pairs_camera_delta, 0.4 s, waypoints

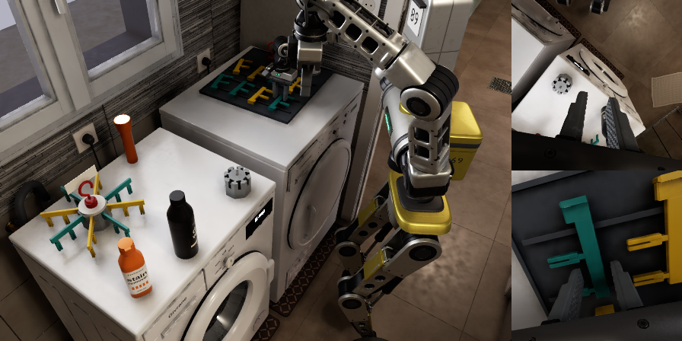R 96 -292 1674, 0 73 69, -86 -36 38, 34. L 111 -187 953, -1 72 69, -9 69 -72, 24. Base. Camera 1915, 0 -73 -69

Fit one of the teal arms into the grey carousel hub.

R: position x=+0 y=+5 z=+5 | L: position x=+0 y=+0 z=+0 | base forward=+0 left=+0 turn_left=+0.0
